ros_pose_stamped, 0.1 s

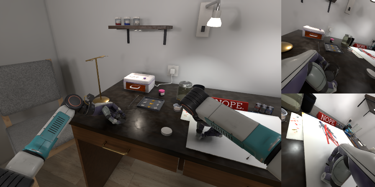R 709 -33 2, 0 0 -100, 72 -70 0, 2, tips 17 32 104, 19 63 104, 6 36 87, -9 32 78, -18 32 70. L 676 340 20, 11 -79 -60, -99 -14 0, 28, tips 15 -14 122, 15 -79 123, 6 -36 86, -9 -31 78, -18 -32 70. Camera 182 35 409, 84 35 -42, 38 -93 0
right_pose: {position: {x: 0.7092, y: -0.0329, z: 0.0019}, orientation: {x: -0.922, y: -0.388, z: -0.001, w: 0.001}}
right_gripper: {position: 0.0023}
right_thumb: {thumb_x: 0.0174, thumb_y: 0.0323, thumb_z: 0.1038}
right_index: {index_x: 0.0187, index_y: 0.0633, index_z: 0.1041}
right_middle: {middle_x: 0.0061, middle_y: 0.0360, middle_z: 0.0870}
right_ring: {ring_x: -0.0086, ring_y: 0.0316, ring_z: 0.0780}
right_little: {little_x: -0.0185, little_y: 0.0319, little_z: 0.0705}
left_pose: {position: {x: 0.6761, y: 0.3398, z: 0.0203}, orientation: {x: 0.674, y: -0.587, z: 0.337, w: 0.295}}
left_gripper: {position: 0.0284}
left_thumb: {thumb_x: 0.0149, thumb_y: -0.0141, thumb_z: 0.1220}
left_index: {index_x: 0.0153, index_y: -0.0786, index_z: 0.1233}
left_middle: {middle_x: 0.0063, middle_y: -0.0364, middle_z: 0.0859}
left_ring: {ring_x: -0.0086, ring_y: -0.0313, ring_z: 0.0776}
left_little: {little_x: -0.0180, little_y: -0.0319, little_z: 0.0697}

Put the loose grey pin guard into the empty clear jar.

right_pose: {position: {x: 0.7083, y: -0.0343, z: 0.0002}, orientation: {x: -0.922, y: -0.388, z: 0.000, w: 0.001}}
right_gripper: {position: 0.0027}
right_thumb: {thumb_x: 0.0175, thumb_y: 0.0321, thumb_z: 0.1034}
right_index: {index_x: 0.0185, index_y: 0.0638, index_z: 0.1046}
right_middle: {middle_x: 0.0060, middle_y: 0.0360, middle_z: 0.0871}
right_ring: {ring_x: -0.0087, ring_y: 0.0315, ring_z: 0.0775}
right_little: {little_x: -0.0181, little_y: 0.0321, little_z: 0.0710}
left_pose: {position: {x: 0.6755, y: 0.3399, z: 0.0199}, orientation: {x: 0.674, y: -0.587, z: 0.337, w: 0.295}}
left_gripper: {position: 0.0000}
left_thumb: {thumb_x: 0.0160, thumb_y: -0.0268, thumb_z: 0.1189}
left_index: {index_x: 0.0165, index_y: -0.0658, index_z: 0.1212}
left_middle: {middle_x: 0.0063, middle_y: -0.0353, middle_z: 0.0847}
left_ring: {ring_x: -0.0086, ring_y: -0.0307, ring_z: 0.0759}
left_little: {little_x: -0.0170, little_y: -0.0318, little_z: 0.0686}
